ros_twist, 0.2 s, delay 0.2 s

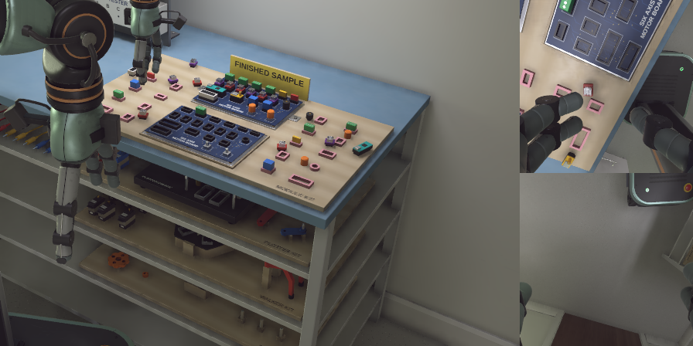R 327 -369 1069, 0 0 -100, 0 100 0, 126, tips 0 -75 146, 12 74 147, -12 74 147. L 220 299 926, 0 0 -100, -1 -100 0, 40, tips 0 29 145, 12 -28 146, -12 -28 146. Base. Camera 586 -1018 1584, -7 83 -55, 99 13 6

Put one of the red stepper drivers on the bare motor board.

right_twist: {linear: {x: 0.000, y: 0.000, z: 0.000}, angular: {x: 0.00, y: 0.00, z: 0.00}}
right_gripper: {position: 0.126}
right_thumb: {thumb_x: 0.000, thumb_y: 0.000, thumb_z: 0.000}
right_index: {index_x: 0.000, index_y: 0.000, index_z: 0.000}
right_middle: {middle_x: 0.000, middle_y: 0.000, middle_z: 0.000}
left_twist: {linear: {x: -0.035, y: 0.063, z: -0.181}, angular: {x: 0.00, y: 0.00, z: 0.00}}
left_gripper: {position: 0.030}
left_thumb: {thumb_x: 0.000, thumb_y: 0.000, thumb_z: 0.000}
left_index: {index_x: 0.000, index_y: 0.007, index_z: 0.000}
left_middle: {middle_x: 0.000, middle_y: 0.000, middle_z: 0.000}
cmd_vel: {linear: {x: 0.000, y: 0.000}, angular: {z: 0.00}}
